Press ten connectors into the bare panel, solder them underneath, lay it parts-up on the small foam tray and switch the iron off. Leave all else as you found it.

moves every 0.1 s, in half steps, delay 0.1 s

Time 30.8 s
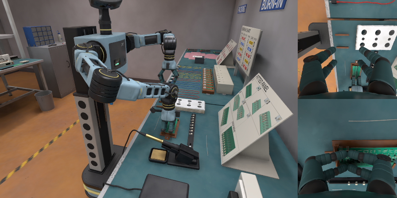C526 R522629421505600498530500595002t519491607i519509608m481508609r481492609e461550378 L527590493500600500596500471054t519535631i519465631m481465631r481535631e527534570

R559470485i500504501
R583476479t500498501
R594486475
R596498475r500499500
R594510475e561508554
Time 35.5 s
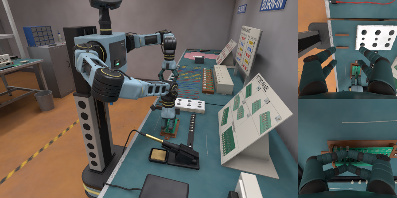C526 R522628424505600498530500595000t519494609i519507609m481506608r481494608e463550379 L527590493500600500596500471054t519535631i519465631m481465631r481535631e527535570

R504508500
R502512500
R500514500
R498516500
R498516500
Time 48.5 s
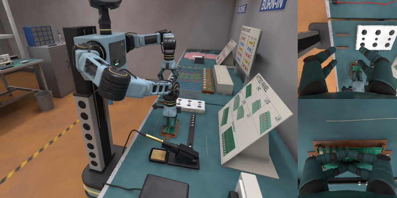C526 R525630431505600499530499595000t519493607i519507607m481506608r481494608e468551383 L527590493500600500596500471054t519535631i519465631m481465631r481535631e527534570

R498504502498500500500t500502501
R498500502t500501501i500498500m500499499r500501499
R500498502t500500499i500500499m500500499r500499500
R500490502t500498500i500502500m500502500r500498500
R498480502t500496500i500505500m500504500r500496500
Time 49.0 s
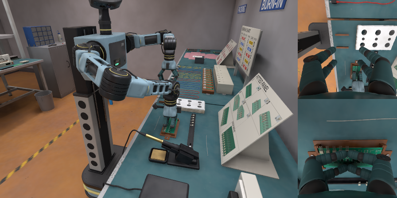C526 R525630431505600498530500595000t519492607i519507607m481507608r481493609e468551383 L527590493500600500596500471054t519535631i519465631m481465631r481535631e527535570

R516470501t500496500m500505500r500496500
R546470499m500505500r500495500
R578474498t500497501i500503501r500496500
R596482499
R604492502
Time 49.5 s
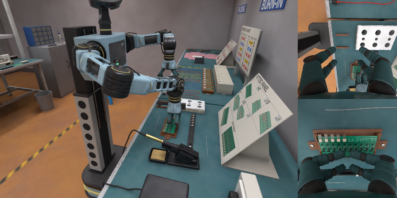C526 R534625431505600498530500595009t519487608i519512608m481513608r481487609e474550388 L527590493500600500596500471054t519535631i519465631m481465631r481535631e527534570

R604504502t500499501i500501501m500501501e560508571
R596514501e558512577
R584520499
R560518499
R532510500
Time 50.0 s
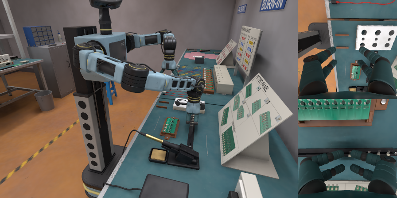C526 R556627431504600499530500595011t519486609i519514609m481514609r481486609e486553403 L527590493500600500596500471054t519535631i519465631m481465631r481535631e527534570

hold
hold
hold
hold
R498508500
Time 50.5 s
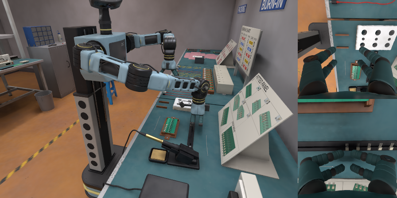C526 R558628431505600498530500595011t519486609i519514609m481514609r481486609e486553405 L527590493500600500596500471054t519535631i519465631m481465631r481535631e527534570

R496514500
R496516500
R498512500
R498508500
hold
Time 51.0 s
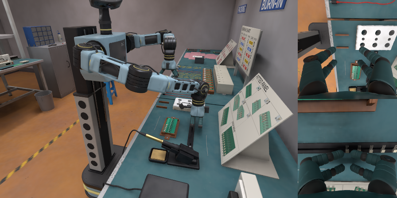C526 R558630430505600498530500595011t519486609i519514609m481514609r481486609e486555405 L527590493500600500596500471054t519535631i519465631m481465631r481535631e527534570

hold
Rt500505500i500495500m500495500r500504500
hold
Rt500505500r500504500
Rt500505500i500495500m500495499r500504500
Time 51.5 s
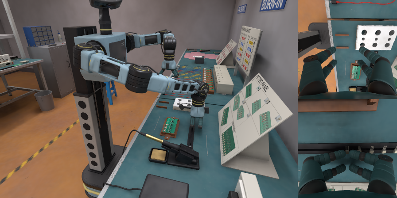C526 R558631430505600498530500595002t519491609i519509609m481510609r481490609e486555405 L527590493500600500596500471054t519535631i519465631m481465631r481535631e527534570

Rt500505501m500495500r500504501
Rt500499500i500501500r500504500
Rt500501499i500498499m500500499r500500499
Rt500502497i500496497m500498497r500502497
Rt500503498i500495497m500497497r500503497
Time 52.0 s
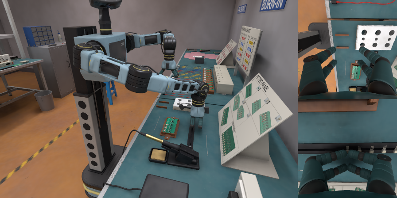C526 R558631430505600498530500595000t519493608i519508608m481506608r481493608e486555405 L527590493500600500596500471054t519535631i519465631m481465631r481535631e527534570

hold
R498498500
R498492500
R492484502
R466474504
R434470506
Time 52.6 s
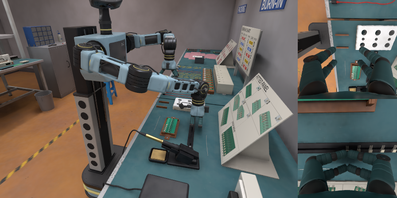C526 R557628431505600498530500595000t519493608i519507608m481506608r481493608e485553403 L527590493500600500596500471054t519535631i519465631m481465631r481535631e527534570

R407470509e458476430
R395476510e452478431
R393490512e453484441
R393504512
R405512511
